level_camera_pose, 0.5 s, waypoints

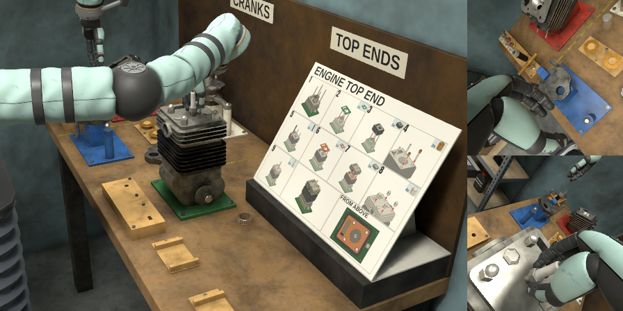R -78 467 1196, -1 100 0, -62 0 79, 15, tips 13 25 104, 20 53 105, 6 52 105. L -328 430 1404, 19 91 -38, 42 -42 -80, 32, tips 13 -16 105, 20 -61 105, 5 -62 105. Base. Camera 1477, 1 44 90, 100 -2 0
R481617549499600500438500579015t500500500i500500500m500500500 L418608601519591462542458420032t500500500i500500500m500500500 B500500500

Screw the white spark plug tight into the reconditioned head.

R481617548500600499532501595000t501512497i499492498m499494498 L418607600519591462542458420033
